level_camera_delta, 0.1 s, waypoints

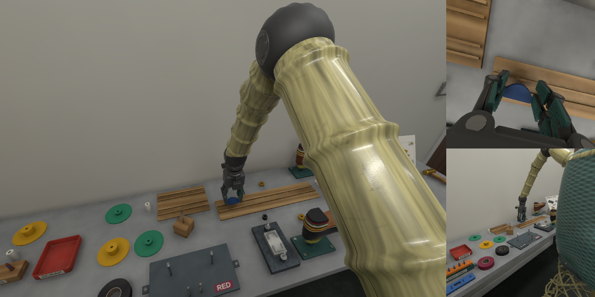R 40 668 643, -2 100 8, 97 0 23, 54. Base. Camera 736, 0 54 84, 100 0 0

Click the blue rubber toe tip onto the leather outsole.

R500498499495500499491 B500500500
